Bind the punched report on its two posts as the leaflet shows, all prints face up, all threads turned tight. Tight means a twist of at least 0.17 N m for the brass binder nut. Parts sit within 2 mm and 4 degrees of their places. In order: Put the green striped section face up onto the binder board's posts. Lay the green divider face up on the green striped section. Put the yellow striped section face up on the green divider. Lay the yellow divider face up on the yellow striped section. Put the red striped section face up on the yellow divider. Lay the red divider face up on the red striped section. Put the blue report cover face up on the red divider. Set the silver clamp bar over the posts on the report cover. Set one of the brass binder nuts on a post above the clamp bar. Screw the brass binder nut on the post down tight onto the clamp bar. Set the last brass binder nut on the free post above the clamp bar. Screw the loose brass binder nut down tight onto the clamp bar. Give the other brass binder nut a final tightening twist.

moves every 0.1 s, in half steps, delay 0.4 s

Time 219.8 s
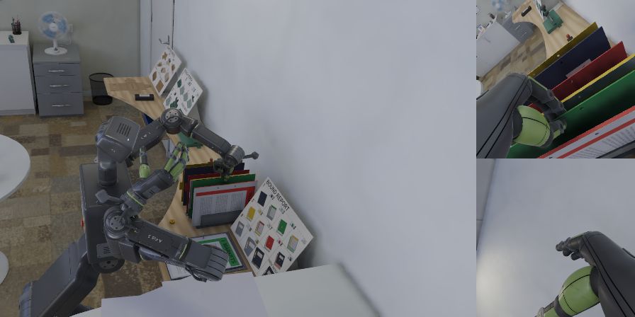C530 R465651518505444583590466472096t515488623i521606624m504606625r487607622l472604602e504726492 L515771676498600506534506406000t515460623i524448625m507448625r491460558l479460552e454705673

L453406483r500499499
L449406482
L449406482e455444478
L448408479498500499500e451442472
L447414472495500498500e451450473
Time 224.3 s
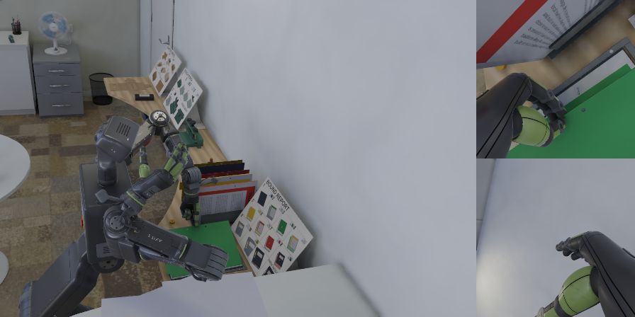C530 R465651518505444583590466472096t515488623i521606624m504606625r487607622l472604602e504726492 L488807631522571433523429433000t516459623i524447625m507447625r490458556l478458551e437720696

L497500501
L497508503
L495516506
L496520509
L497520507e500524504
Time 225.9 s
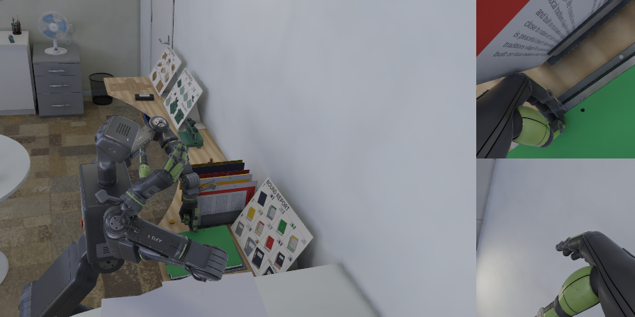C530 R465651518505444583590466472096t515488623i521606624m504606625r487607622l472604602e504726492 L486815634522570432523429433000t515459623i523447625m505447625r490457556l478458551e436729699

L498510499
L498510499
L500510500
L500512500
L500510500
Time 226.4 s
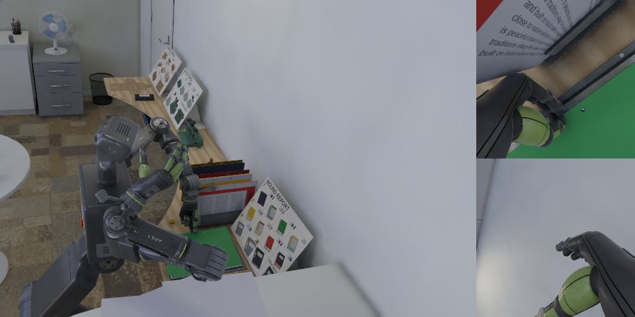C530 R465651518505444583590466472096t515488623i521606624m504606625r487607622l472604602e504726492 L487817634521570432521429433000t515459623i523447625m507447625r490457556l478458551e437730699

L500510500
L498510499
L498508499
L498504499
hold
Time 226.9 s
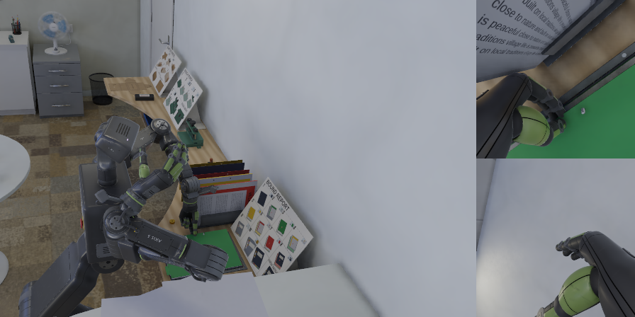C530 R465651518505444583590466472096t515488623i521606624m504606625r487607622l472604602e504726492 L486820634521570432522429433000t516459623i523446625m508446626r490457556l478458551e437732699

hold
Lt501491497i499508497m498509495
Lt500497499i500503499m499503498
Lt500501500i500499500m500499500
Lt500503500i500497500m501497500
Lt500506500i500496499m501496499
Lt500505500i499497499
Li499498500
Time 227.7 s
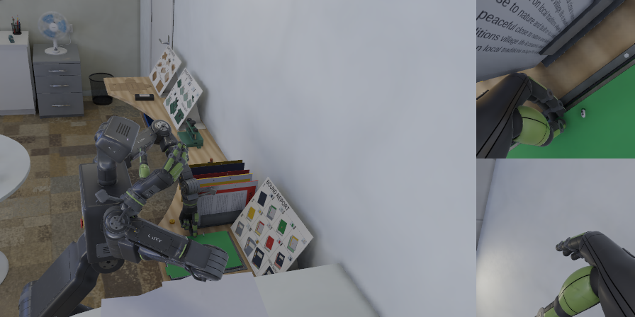C530 R465651518505444583590466472096t515488623i521606624m504606625r487607622l472604602e504726492 L486822634521570432522429433000t516459623i524445626m507446626r490457556l478458551e438733699

Lt500500501
Lt500499500
L495496502504500500500i500499500
L491492505506500501500
L491492505505500502500
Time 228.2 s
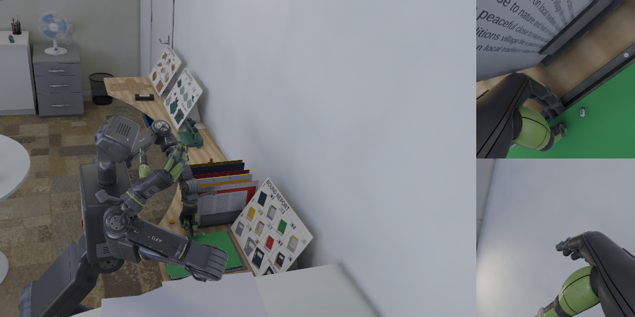C530 R465651518505444583590466472096t515488623i521606624m504606625r487607622l472604602e504726492 L487822634521570432522429433009t516464623i523441625m508441625r490457556l478458551e438733698

L489494506507500503500
L486496507509500504500t500501500m499498500r500501502l500501501
L489496506508500501500t500502501m499499500r500502504l500501503
L489494506508500501500t500502501i501500500m499499500r500503504l500501503
L489490506507498503500t500502501m499500500r500501505l501501505
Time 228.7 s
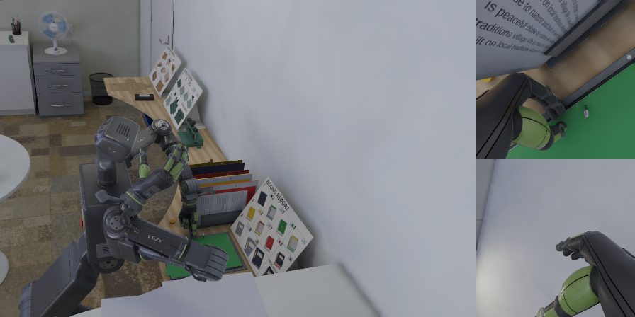C530 R465651518505444583590466472096t515488623i521606624m504606625r487607622l472604602e504726492 L485821635520573435522432430008t516463623i523440625m508440625r490457556l478458551e438732698

L488484503509498504500l500501503
L489476500512498503500r500500503l500500503
L490454493516496503500t500501500r500500502l500500502
L492430490522494505500r500500502e519442471
L497410488527494508500r500500502l500500501e526428457
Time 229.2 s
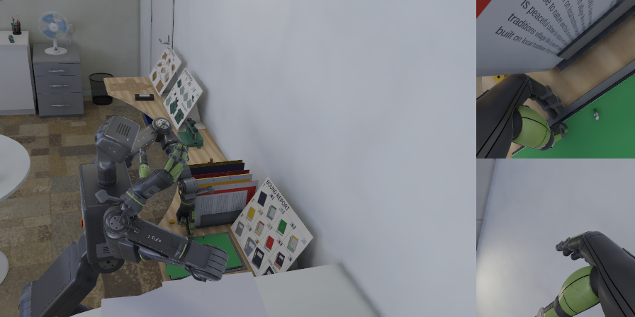C530 R465651518505444583590466472096t515488623i521606624m504606625r487607622l472604602e504726492 L482820637518579441525439425011t515466624i524440625m507439625r490460561l479460556e439729697

L504398486528498510500r500500502l500500501e526424446
L506394487530500511500
L508396493530500511500l501501501
L516400503528500510500
L528404517526500510500
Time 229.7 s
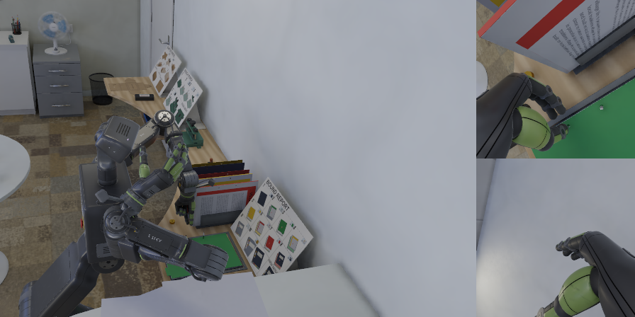C530 R465651518505444583590466472096t515488623i521606624m504606625r487607622l472604602e504726492 L481803635516590459531456416012t515467624i524440625m507439625r490460565l478460558e444717690

L534408526522500510500
L538418537520500509500e497466468
L542444558519500506500
L545470580515500505500
L547486591512500503500
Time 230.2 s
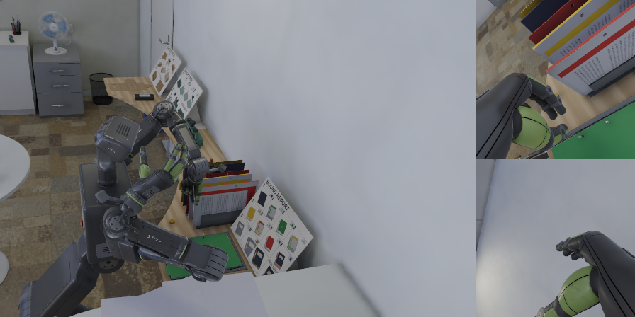C530 R465651518505444583590466472096t515488623i521606624m504606625r487607622l472604602e504726492 L486776637506599485534484407012t515467624i524440625m507439625r490460566l479461559e447700676

L546492593512500503500
L544492592512500503500
L543494589510500502500
L542504582508500501500
L539516574507500499500e515518500
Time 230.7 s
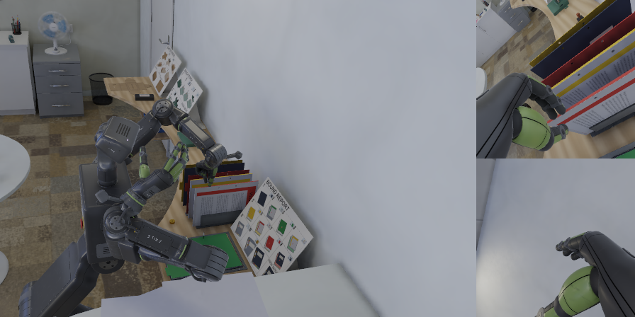C530 R465651518505444583590466472096t515488623i521606624m504606625r487607622l472604602e504726492 L499765657500600499534500406012t515467624i524440625m507439625r490460566l479461559e447697674

L529522557
L519522537
L509514519
hold
hold
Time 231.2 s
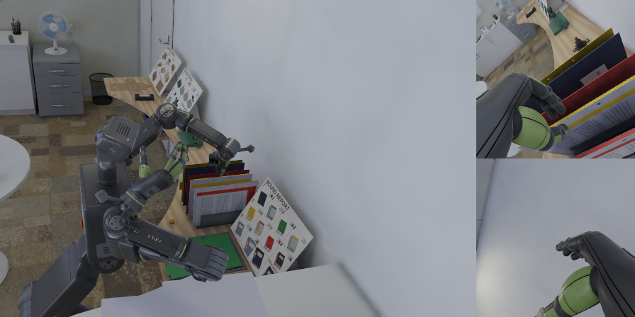C530 R465651518505444583590466472096t515488623i521606624m504606625r487607622l472604602e504726492 L510766679497600507535508406012t515467624i524440625m507439625r490460566l479461559e449702676

L496498500500500500500
L497500501
L498510504
L498520504502500501500
L497522503
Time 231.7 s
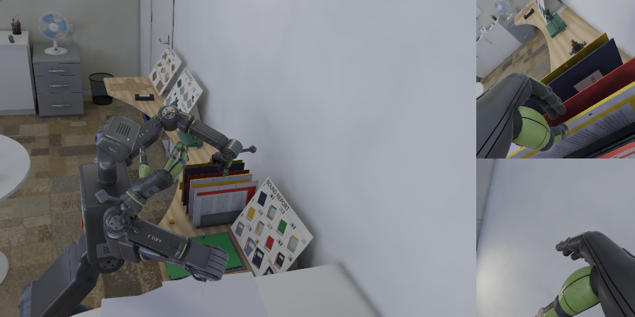C530 R465651518505444583590466472096t515488623i521606624m504606625r487607622l472604602e504726492 L512769683498600507534508406012t515467624i524440625m507439625r490460566l479461559e451704676

L497522501t500499500
L497522503t500494498i500502499m499503499r500500499l500500499
L497520503t500499500i499500500m499500500r499500500l500499500
L497514501t500495499i500502500m500502499
L497510501t501492497i499504499m500504498r500500497l500499498
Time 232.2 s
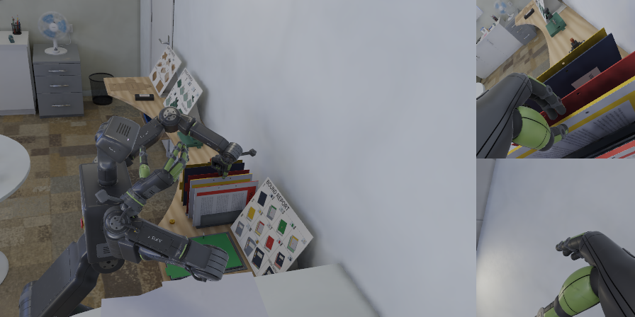C530 R465651518505444583590466472096t515488623i521606624m504606625r487607622l472604602e504726492 L512773683497600508534509406012t515467624i524440625m507439625r490460566l479461559e452706676

Lt501487496i499507498m500506498
L497500501t501491497i499505498l501500497
Lt500495498i500503499m500503499r500500497l501499498
Lt501490496i499506498m500506498l501499498
Lt501488496r500500497l500500498
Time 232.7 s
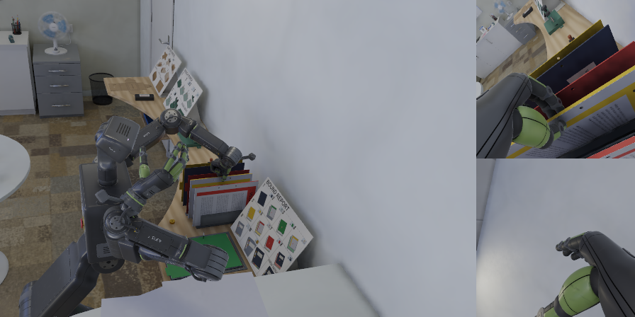C530 R465651518505444583590466472096t515488623i521606624m504606625r487607622l472604602e504726492 L512778683497600508534509406002t516460622i523443625m506442624r490460564l479460558e453708677

Li499506498r500500497l500500498
Lt501487495i499507498m499506497l500500498
Lm499507497r500499498l500499498
Lr500499498l500499498
L497496501
L497478501498500499500
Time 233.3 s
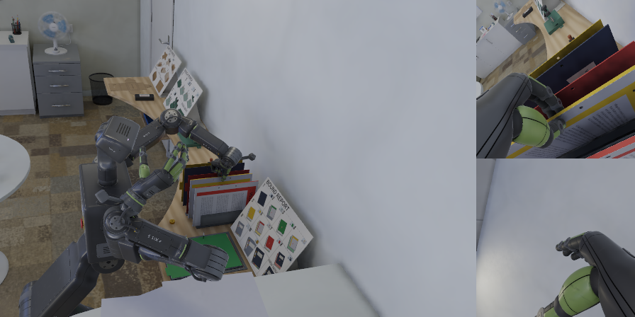C530 R465651518505444583590466472096t515488623i521606624m504606625r487607622l472604602e504726492 L512778683497600508534509406000t516459623i523443625m507443624r490460559l479459554e453708677

L497456503495500498500r499499499l500500499
L495430502493500497500
L494414499491500496500
L490410498493500497500m500508496r500498499
L482410496495500498500
L469410491496500498500
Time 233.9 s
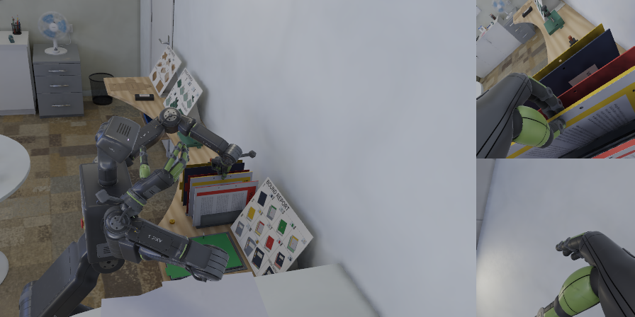C530 R465651518505444583590466472096t515488623i521606624m504606625r487607622l472604602e504726492 L512773683498600506534507406000t515459623i523444625m506443624r490459557l478458551e451706678

L457410483e462456496
L452408481e458452490
L449408482e457446479
L449410482499500502500e456448476
L451412478496500500500e456454476
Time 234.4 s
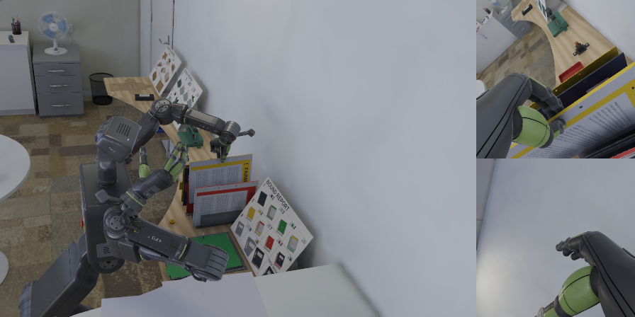C530 R465651518505444583590466472096t515488623i521606624m504606625r487607622l472604602e504726492 L509750682500600500534500406000t515459623i523444625m507444624r490457555l478458551e443697678

L449434466486500496500e453462488
L448460455479500493500e448476503
L450482449472500490500e451490517
L456498447467500490500e455502528
L460510443466500489500e459508532
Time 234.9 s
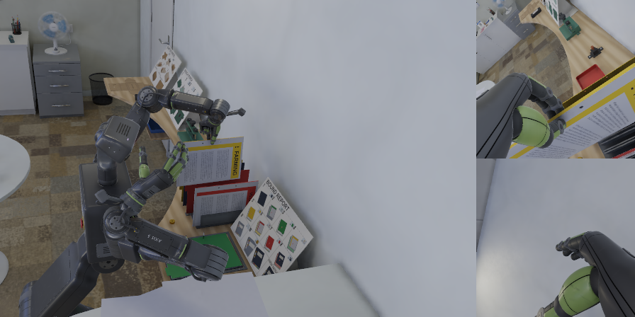C530 R465651518505444583590466472096t515488623i521606624m504606625r487607622l472604602e504726492 L496725676500600499534499406000t516459623i523444625m507444624r490457555l478458551e431683673

L468520440468500488500e466512531
L486542439472500490500
L504562436477500492500
L515572437480500495500
L520574437483502494500
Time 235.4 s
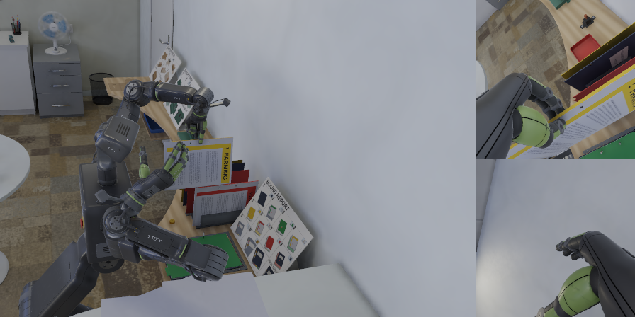C530 R465651518505444583590466472096t515488623i521606624m504606625r487607622l472604602e504726492 L484722660510596474533472410000t516459623i523444625m507444624r490457555l478458551e418680678

L519576438483500494500
L518574440483500494500
L518574440484500493500t502485494m499506497
L519574438484500493500
L517576438484500493500e543518491
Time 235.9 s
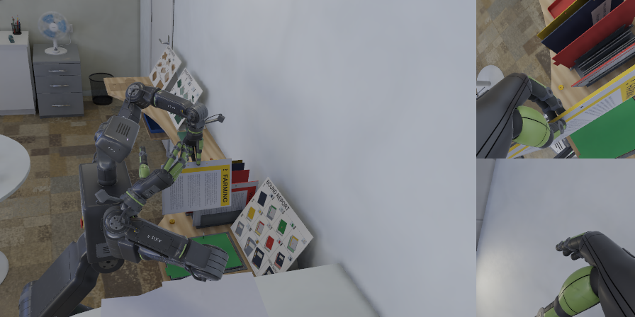C530 R465651518505444583590466472096t515488623i521606624m504606625r487607622l472604602e504726492 L486738642517587454530451418001t516460623i523444625m507444624r490457555l478458551e420685682

L518574440485500493500e545520487
L516568446485500493500e545522487
L515560452487502494500e541522488
L511542466489502495500
L505528478493500497500
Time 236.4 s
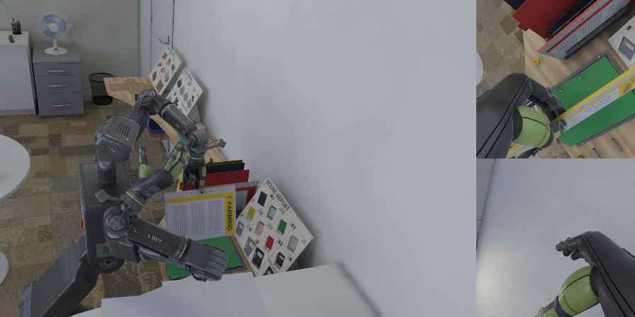C530 R465651518505444583590466472096t515488623i521606624m504606625r487607622l472604602e504726492 L491759624522578442527438426001t516460623i523444625m506444624r490457555l478458551e432691682

L500510491
hold
L497496503498500499500
hold
L497500501
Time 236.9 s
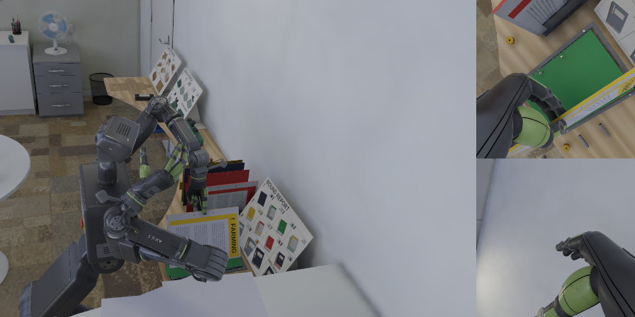C530 R465651518505444583590466472096t515488623i521606624m504606625r487607622l472604602e504726492 L495774611524571434524430433001t516460623i523444625m506444624r490457555l478458551e442696678

L500510496499500497500
L501522492500502496500
L501528494
L497528503502502496500
L488530523
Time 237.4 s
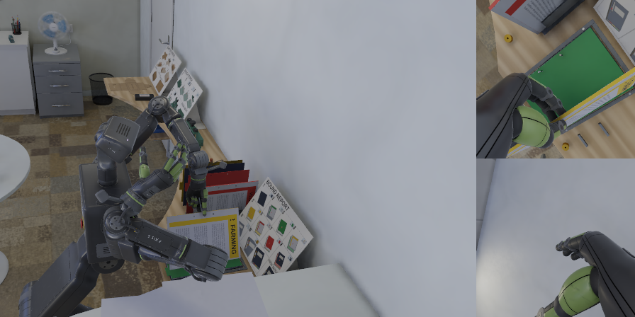C530 R465651518505444583590466472096t515488623i521606624m504606625r487607622l472604602e504726492 L495775611524571434524429434001t516460623i523444625m506444624r490457555l478458551e442696678

L482530540
L481532546t501484494m499505499e483512528
L483538543
L483540538e490526528
L484544537t501486494m500507497e489546539
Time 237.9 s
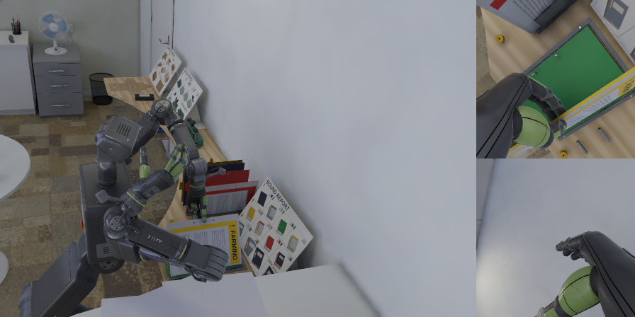C530 R465651518505444583590466472096t515488623i521606624m504606625r487607622l472604602e504726492 L495783611525571434521429432001t516460623i523444625m506444623r490457555l478458551e444698678

L484546535e489558543
L488548532e493558536
L490548528e496560529
L489548524e496552524
L492542518t500488496i499509497m500508496e498536514
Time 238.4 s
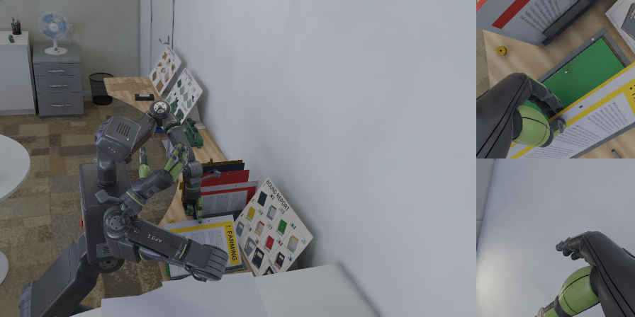C530 R465651518505444583590466472096t515488623i521606624m504606625r487607622l472604602e504726492 L491794622525570434521429433000t516458623i523443625m506443625r490457555l478458551e440706687

L492530512e498528510
L495514506e497520507
L497502501
Lm499510495
hold
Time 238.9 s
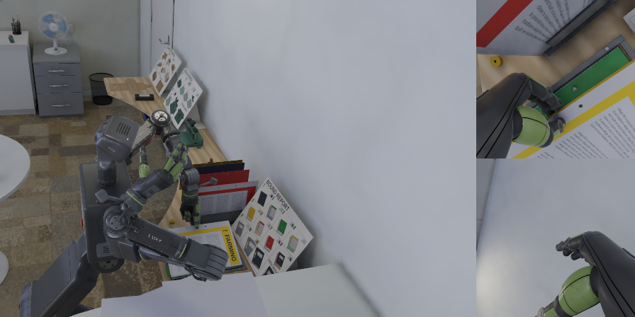C530 R465651518505444583590466472096t515488623i521606624m504606625r487607622l472604602e504726492 L488807629525570433521429433000t516457622i524442625m506443625r490457555l478458551e439720695

hold
hold
L496510505
L494522508
L491524509502498501500t501489496i498510496
L492522507e499522506
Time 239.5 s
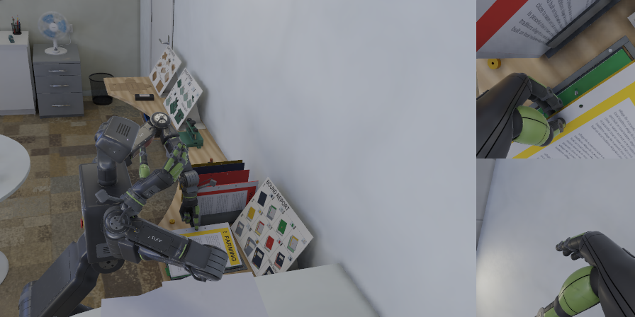C530 R465651518505444583590466472096t515488623i521606624m504606625r487607622l472604602e504726492 L488809630525570434521429433000t516458623i524442626m507443625r490457555l478458551e438723696

L496512505
hold
hold
hold
L497500501
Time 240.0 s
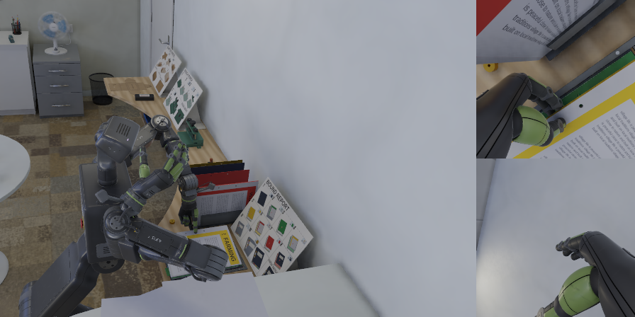C530 R465651518505444583590466472096t515488623i521606624m504606625r487607622l472604602e504726492 L487815632526570434522429433001t516458623i524442626m507442626r490457555l478458551e438726697

L497504501503498499500
L497508501
L497508501
L497508501
L498508499t501490496i497512496m498511494
L498510499
L498508499e501514503
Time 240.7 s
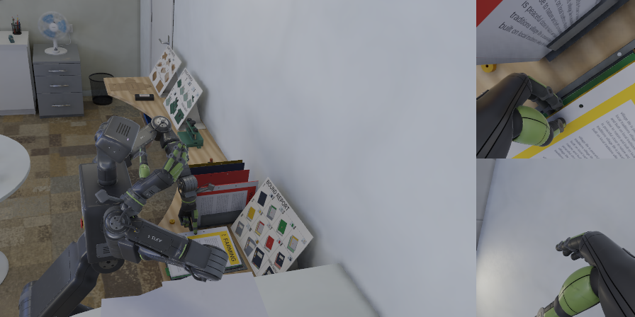C530 R465651518505444583590466472096t515488623i521606624m504606625r487607622l472604602e504726492 L487816632527571434522429433001t516458623i524441626m507442626r490457555l478458551e438728698

L498508499e501520503
L498508499e501518503
L498508499e502514501
L498510499
L498506499
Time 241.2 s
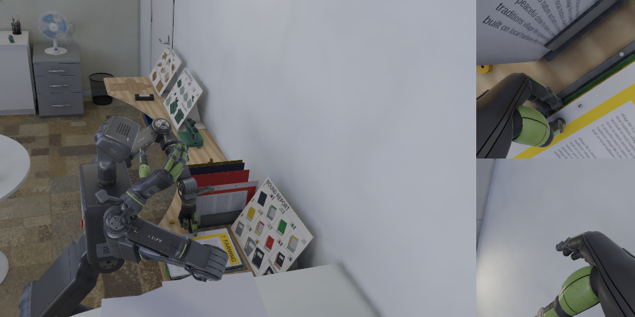C530 R465651518505444583590466472096t515488623i521606624m504606625r487607622l472604602e504726492 L487819632527571434522429433001t516458623i524441626m505442626r490457555l478458551e439730698

L498502499
hold
hold
L498498499
hold
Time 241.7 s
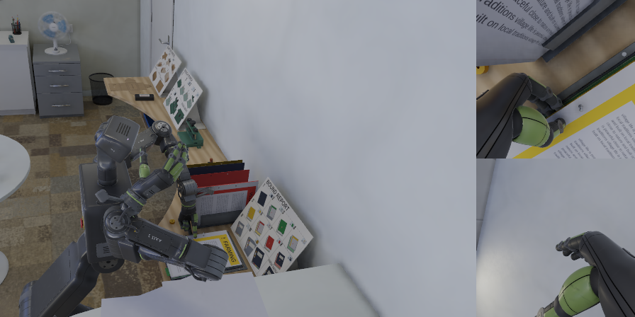C530 R465651518505444583590466472096t515488623i521606624m504606625r487607622l472604602e504726492 L487821632527570434522429433002t515458623i524440626m505442626r490457555l478458551e438734698

hold
Lt502491497i498514495
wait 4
L498498499500500500500t501494498i498509497m500508495
Lt500498499i499503499m500502498
Lt500501500i500499500m500499500
Lt500503500i500497500m500497500
hold
hold
hold
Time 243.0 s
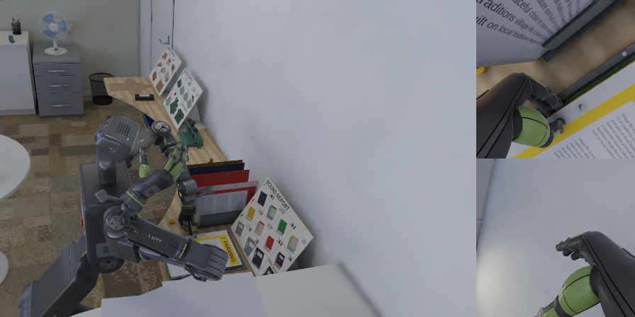C530 R465651518505444583590466472096t515488623i521606624m504606625r487607622l472604602e504726492 L487821632527570434522428434002t516458622i524440626m505441626r490457555l478458551e438734699

L494498504504500502500
L491496505506500501500t500501501
L489494506506500501500i501498500
L489494506507500503500m499499500
L489494506509500504500t500499500m499500500
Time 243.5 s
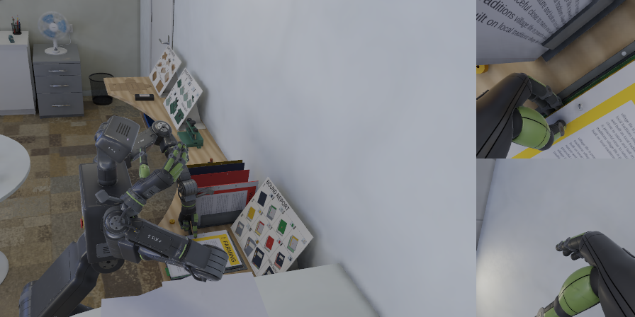C530 R465651518505444583590466472096t515488623i521606624m504606625r487607622l472604602e504726492 L487821632527571434522429433007t515461622i524438626m505440625r490457555l478458551e438734698

L489492506510500502500
L489490506508500501500
L487490505507500503500t500502501i499501500m501501500r500501502l500501501
L488482501508500506500t500504501i499502500m501501500r500502506l501502506
L489470500512500508500t500504501i499503500r500502504l501501504
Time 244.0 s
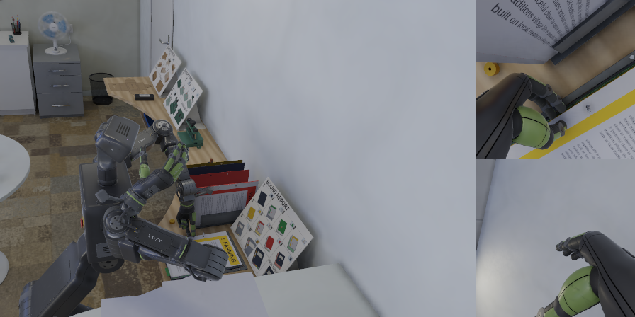C530 R465651518505444583590466472096t515488623i521606624m504606625r487607622l472604602e504726492 L484820633525576440524435428009t515462623i525436626m505437626r490457555l478458551e439732698

L492444494516500509500t500503500i500502499m501501499r500501507l500501503
L494420489521498512500r500501505l501502503
L499404487527498512500t500501500r500501505e531424450
L504396486531500514500r500500502l501501502e531420441
L509392491532500512500r500500501e523426440
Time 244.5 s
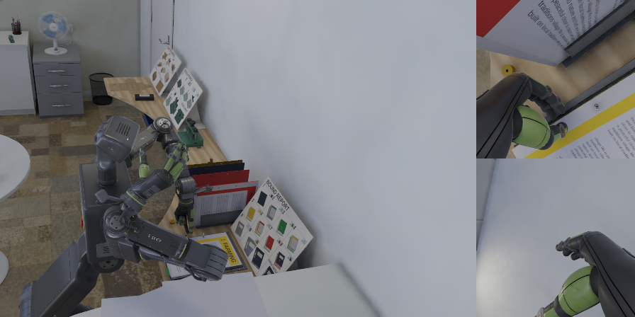C530 R465651518505444583590466472096t515488623i521606624m504606625r487607622l472604602e504726492 L481815635520583448527444422011t515465624i524439626m506439626r490459560l478460555e441728696

L512396497530500511500t500501500l500499501e515432443
L522400510526500510500e507442450
L530404522525500509500
L532416541522500510500l500500501
L529432557518500508500e484464482
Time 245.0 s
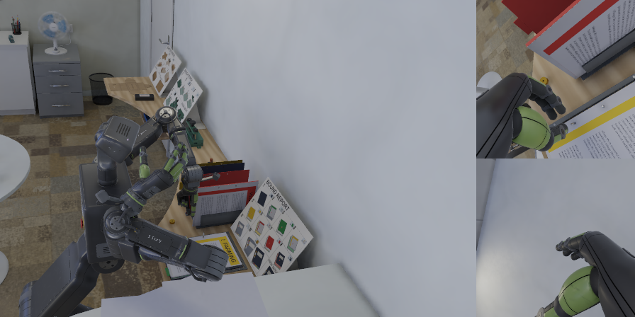C530 R465651518505444583590466472096t515488623i521606624m504606625r487607622l472604602e504726492 L483789633511596473533470410011t515466624i524439625m506440625r490460566l479462558e448709683

L523460580514500504500e471470500
L516482597510500502500e470490524
L512494604508500501500e473508536
L514496605506500501500e475514537
L515494603506500501500e477512531
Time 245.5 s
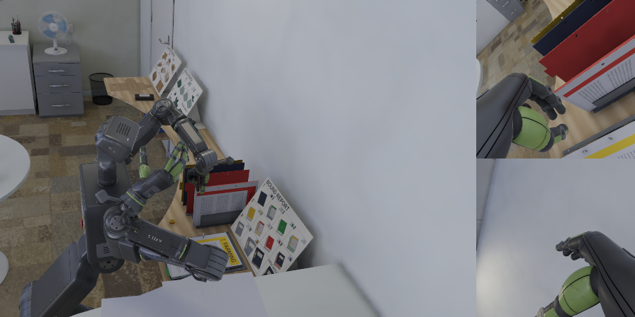C530 R465651518505444583590466472096t515488623i521606624m504606625r487607622l472604602e504726492 L491767644502600493534493406012t515467624i524439625m506440625r490460566l479461559e447696674

L514492601508500501500
L512494600508500501500
L512494600508500501500
L513496602508500501500
L514500601508500501500
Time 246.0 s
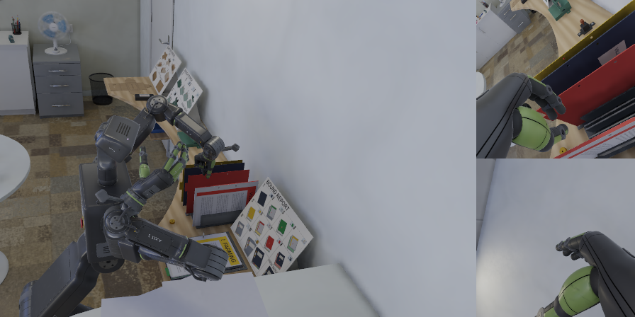C530 R465651518505444583590466472096t515488623i521606624m504606625r487607622l472604602e504726492 L495765673500600499534499406012t515467624i524439625m506440625r490460566l478461560e439697682

L514510592
L514520581i500501500
L510522561
L506516540
L503506519
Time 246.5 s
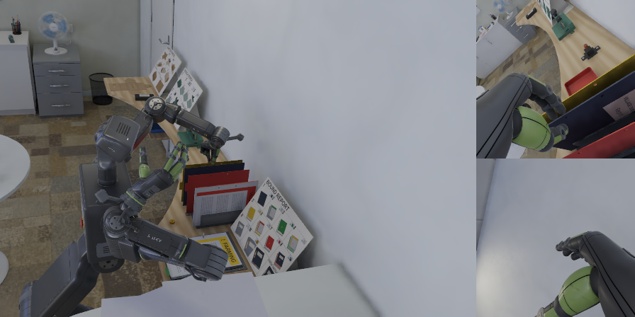C530 R465651518505444583590466472096t515488623i521606624m504606625r487607622l472604602e504726492 L499765701497600506534506406012t515467624i524439625m506440625r490460566l478461560e435701688

L500502504
hold
hold
hold
hold
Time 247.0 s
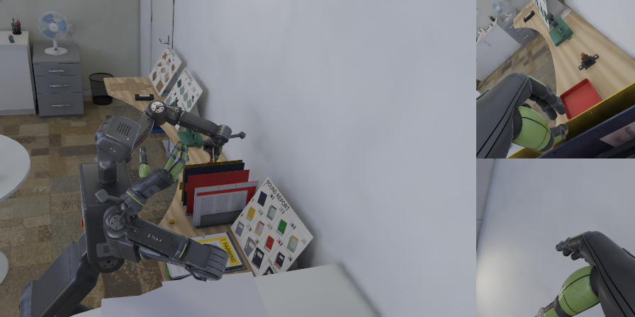C530 R465651518505444583590466472096t515488623i521606624m504606625r487607622l472604602e504726492 L502769713498600506534507406012t515467624i524440625m506440625r490460566l478461560e436706691

L496506505496500498500
L494514508491500496500e490522517
L495520506e492528518
L497522503t500496500i500503500m500503500e500522511
L498522499t500496499i500502499m500502499
L498520499t500497500i500502500m500503500
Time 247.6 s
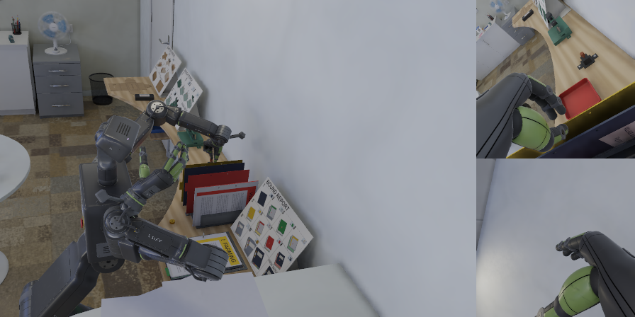C530 R465651518505444583590466472096t515488623i521606624m504606625r487607622l472604602e504726492 L502770713498600504534505406012t515467624i524440625m506440625r490460566l478461560e436707691

L497514501t500496499i499502500m500502500r500500499
L497510501t500500501i500501501m500501501r499500500
Lt500495499i500502499m500502499r500500499l500499499
Lt500502500i501500500m500499500r500500501l500499500
Lt500497500i500504500m500504500
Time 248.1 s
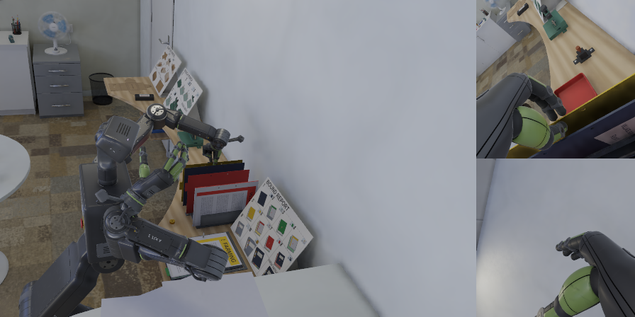C530 R465651518505444583590466472096t515488623i521606624m504606625r487607622l472604602e504726492 L501776714499600502534502406006t515463624i524442625m506442625r490460566l478461560e435712694

Li500503501
Li500505500m500504500
Lt500499499i499501499m500501499
Lt501491497i499504498m500503498r500500498l501500499
Lt502484494i498506497m499506497r500500497l501500497
